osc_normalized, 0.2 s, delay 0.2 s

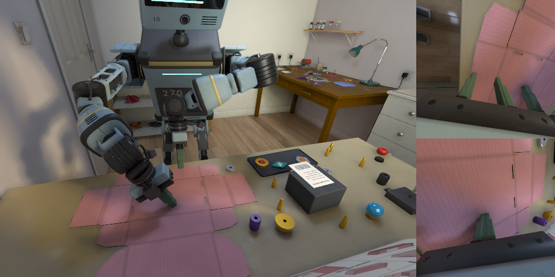R 653 -36 16, -4 50 -86, -9 86 50, 0. L 491 -13 43, 26 2 -97, 96 10 26, 40. Base. Camera 1083 19 476, -86 10 -49, 10 99 2

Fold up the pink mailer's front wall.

[0.023, -0.130, -0.002, 0.000, 0.000, 0.000, 1.00, -0.229, -0.140, -0.028, 0.028, -0.261, 0.001, 0.91, 0.000, 0.000, 0.000]
